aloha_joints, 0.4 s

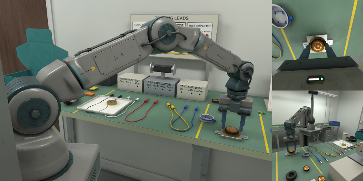R joints 53 63 -14 55 13 63 -45, 409 -587 37, -1 -1 -100, -34 -94 1, 52. Torso joints 543. Camera -397 -279 430, 95 8 -30, 8 -100 1
[0.924, 1.097, -0.244, 0.961, 0.233, 1.104, -0.792, 0.47, 0.543]

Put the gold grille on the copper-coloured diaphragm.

[0.920, 1.075, -0.245, 0.965, 0.229, 1.121, -0.788, 0.47, 0.543]
